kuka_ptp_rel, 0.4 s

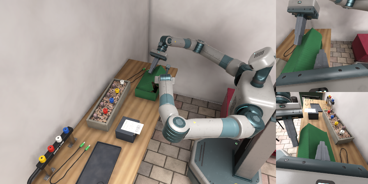R joints 92 39 -71 88 -69 64 -25, 710 -72 949, 21 74 -64, 96 -27 1, 0. L joints 106 37 -93 110 -72 40 -6, 596 -40 921, 17 -77 -62, -97 -22 0, 0. Torso joints 457. Base. Camera 383 1037 1769, 27 -70 -66, -94 -35 -1

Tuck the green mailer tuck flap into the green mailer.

R: GRIP(0.2)
L: PTP_REL {A1 -1.90, A2 -0.87, A3 0.29, A4 -2.87, A5 0.65, A6 0.29, A7 -3.00}
